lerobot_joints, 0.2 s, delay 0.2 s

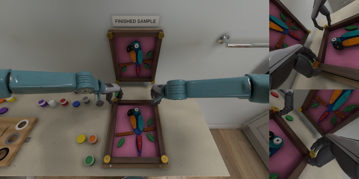R joints 91 36 -107 109 36 -60 82, 524 -115 61, 0 0 -100, 98 19 0, 30, tips 15 24 124, 24 69 126, 7 69 126. L joints 95 39 -111 102 59 -35 36, 522 106 61, -1 1 -100, -71 70 1, 30, tips 15 -25 124, 24 -69 125, 6 -69 125. Torso joints 261. Base. Head 0 49. Camera 165 0 553, 66 0 -75, 0 -100 0
{"right_j1.pos": 91.0, "right_j2.pos": 36.3, "right_j3.pos": -107.4, "right_j4.pos": 109.1, "right_j5.pos": 36.5, "right_j6.pos": -60.4, "right_j7.pos": 81.8, "right_grip.pos": 31, "right_thumb_x.pos": 15.4, "right_thumb_y.pos": 24.4, "right_thumb_z.pos": 124.5, "right_index_x.pos": 24.0, "right_index_y.pos": 69.3, "right_index_z.pos": 125.5, "right_middle_x.pos": 6.6, "right_middle_y.pos": 69.2, "right_middle_z.pos": 125.6, "left_j1.pos": 94.9, "left_j2.pos": 39.1, "left_j3.pos": -111.1, "left_j4.pos": 102.4, "left_j5.pos": 58.7, "left_j6.pos": -34.8, "left_j7.pos": 35.7, "left_grip.pos": 31, "left_thumb_x.pos": 15.4, "left_thumb_y.pos": -24.8, "left_thumb_z.pos": 124.1, "left_index_x.pos": 24.3, "left_index_y.pos": -69.1, "left_index_z.pos": 125.1, "left_middle_x.pos": 6.1, "left_middle_y.pos": -69.5, "left_middle_z.pos": 125.3, "t1.pos": 260.9, "forward.pos": 0.0, "left.pos": 0.0, "turn_left.pos": 0.0, "pan.pos": 0.0, "tilt.pos": 48.6}

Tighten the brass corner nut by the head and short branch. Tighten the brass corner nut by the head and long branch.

{"right_j1.pos": 101.6, "right_j2.pos": 38.0, "right_j3.pos": -120.6, "right_j4.pos": 101.2, "right_j5.pos": 64.9, "right_j6.pos": -26.9, "right_j7.pos": 31.2, "right_grip.pos": 31, "right_thumb_x.pos": 15.3, "right_thumb_y.pos": 24.5, "right_thumb_z.pos": 124.5, "right_index_x.pos": 24.5, "right_index_y.pos": 69.9, "right_index_z.pos": 125.5, "right_middle_x.pos": 6.6, "right_middle_y.pos": 68.9, "right_middle_z.pos": 125.1, "left_j1.pos": 84.2, "left_j2.pos": 34.8, "left_j3.pos": -98.8, "left_j4.pos": 108.6, "left_j5.pos": 34.8, "left_j6.pos": -68.3, "left_j7.pos": 81.2, "left_grip.pos": 30, "left_thumb_x.pos": 15.0, "left_thumb_y.pos": -24.8, "left_thumb_z.pos": 123.3, "left_index_x.pos": 24.3, "left_index_y.pos": -68.7, "left_index_z.pos": 125.0, "left_middle_x.pos": 6.0, "left_middle_y.pos": -68.8, "left_middle_z.pos": 125.2, "t1.pos": 261.4, "forward.pos": -0.2, "left.pos": 0.0, "turn_left.pos": 0.0, "pan.pos": -0.1, "tilt.pos": 48.6}
